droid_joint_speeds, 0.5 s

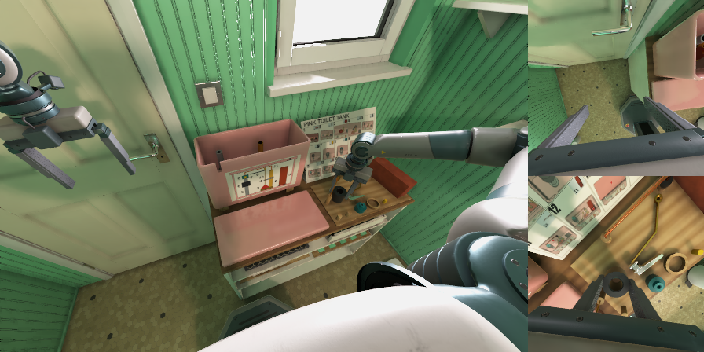R joints 89 79 -115 112 -101 66 -93, 452 -500 842, 0 0 -100, -78 -62 0, 56. L joints 105 49 -89 110 -77 98 -118, 554 262 1135, 0 0 -100, 0 -100 0, 128. Torso joints 747. Base. Head -20 48. Camera 129 -28 1470, 63 -23 -75, -34 -94 0

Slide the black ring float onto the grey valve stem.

[0.07, 0.04, 0.07, 0.05, 0.06, 0.13, -0.02, 0.64, 0.00, 0.00, 0.00, 0.00, 0.00, 0.00, 0.00, 0.00, 0.000, 0.000, 0.000, 0.000, 0.00, 0.00]
